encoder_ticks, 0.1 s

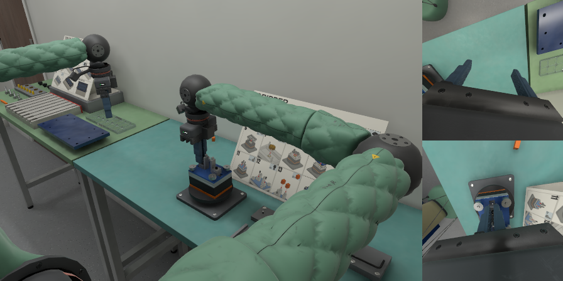R joints 86 22 -84 99 -94 95 -3, 744 72 982, 0 0 -100, 98 -18 0, 7. L joints 103 63 -98 98 96 -92 -10, 784 460 1064, 0 0 -100, 71 71 0, 88. Torso joints 644. Camera 6 -389 1487, 77 44 -46, 47 -88 -5
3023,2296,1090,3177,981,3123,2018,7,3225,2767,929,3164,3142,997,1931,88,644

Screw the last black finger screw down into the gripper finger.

3018,2296,1097,3174,977,3130,2305,0,3225,2767,929,3164,3142,997,1931,88,644
